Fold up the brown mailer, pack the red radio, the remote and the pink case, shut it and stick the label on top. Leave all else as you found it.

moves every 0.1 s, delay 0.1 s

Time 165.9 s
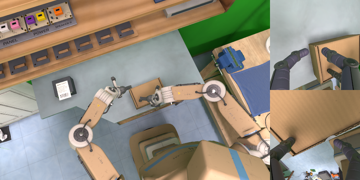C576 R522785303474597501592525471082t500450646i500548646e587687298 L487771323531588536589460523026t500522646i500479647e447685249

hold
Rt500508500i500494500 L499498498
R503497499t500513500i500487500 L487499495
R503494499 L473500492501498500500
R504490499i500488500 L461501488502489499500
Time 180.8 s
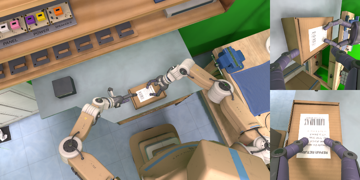C576 R526780321441577475460500592031t500478646i500526648e604708302 L494769307573561530557421524068t500543646i500458647e436695237

R502506496i500496499 L471482487i500499500
R503502495i500497500 L475485489
R503496494 L481489491
R498492492i500496500 L489492494
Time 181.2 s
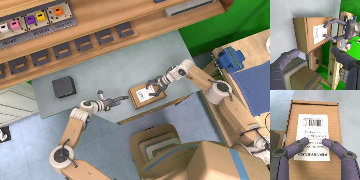C576 R525781322441577475460499592026t500479646i500522646e602708301 L482762302573561530557421524069t500543646i500458647e430690229

R488492490i500498500
R486498490i500500501
R492508493e482499493
R498509496i500501500
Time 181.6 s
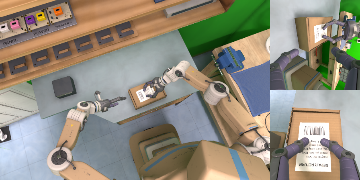C576 R520780319441577475460500592024t500479646i500519647e598708300 L480761301573561530557421524069t500543646i500458647e429689227

R503505498
R503501497i500503501
R503495496
R497492494i500504502
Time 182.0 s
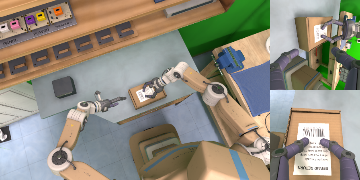C576 R519781319441577475460500592022t500479646i500518646e596707299 L480761301573561530557421524069t500543646i500458647e429689227

R487492491i500502501
R485498490i500501500
R491507492i500499500
R498509496
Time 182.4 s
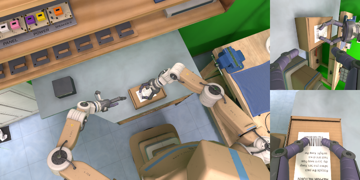C576 R513780316441577475460500592025t500479646i500521647e592706297 L480761301573561530557421524069t500543646i500458647e429689227

R503505497
hold
Ri500502501
hold
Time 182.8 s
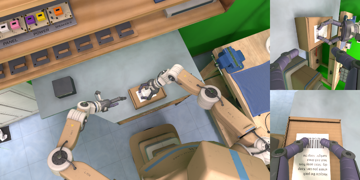C576 R512781316440576475460499592023t500479646i500519646e588706294 L480761301573561530557421524069t500543646i500458647e429689227

Ri500503502
Rt500501500
R504501496i500503502
R504494496
R508486497t500488500i500517502
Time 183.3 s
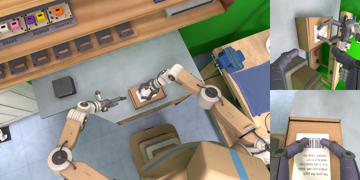C576 R513781316441577475460499592023t500479646i500519646e588706295 L480761301573561530557421524069t500543646i500458647e429689227

R514479501t500477500i500526500
R523476505i500520499
R531473508
R537474511i500503499
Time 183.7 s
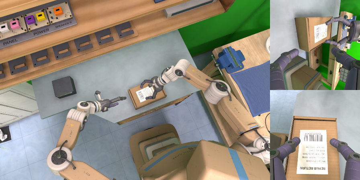C576 R519773319441577475461499592066t500459646i500541647e599706300 L480761301573561530557421524069t500543646i500458647e429689227

R540479513
R542485514
R542490514e526491507
R543492515e526487506
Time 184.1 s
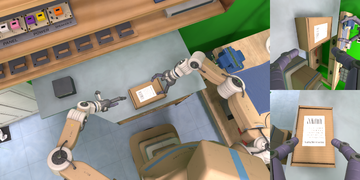C576 R536765325441577475461499592070t500457646i500543647e615704306 L480761301573561530557421524069t500543646i500458647e429689227

R543493515e524485505
R540494514e519485504
R536494513e513487503
R530495510e509488502
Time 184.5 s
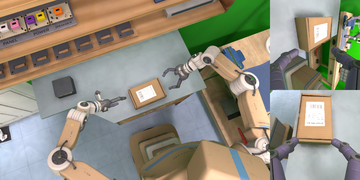C576 R554762333441577475461499592070t500457646i500543647e628699308 L480761301573561530557421524069t500543646i500458647e429689227

R524496507e506489501
R516497504
R507498500
hold
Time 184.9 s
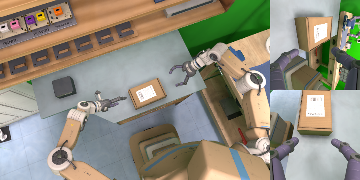C576 R562761336441577475460500592070t500457646i500543647e632695308 L480761301573561530557421524069t500543646i500458647e429689227

hold
hold
R501499498
hold
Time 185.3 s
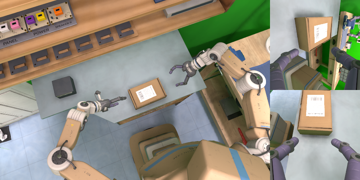C576 R562761336441577475460500592070t500457646i500543647e632695308 L480761301573561530557421524069t500543646i500458647e429689227

hold
hold
hold
hold
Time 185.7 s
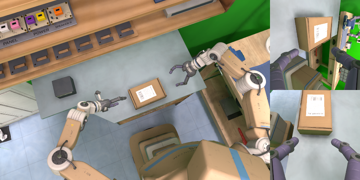C576 R562761337441577475460500592070t500457646i500543647e632695308 L480761301573561530557421524069t500543646i500458647e429689227

done
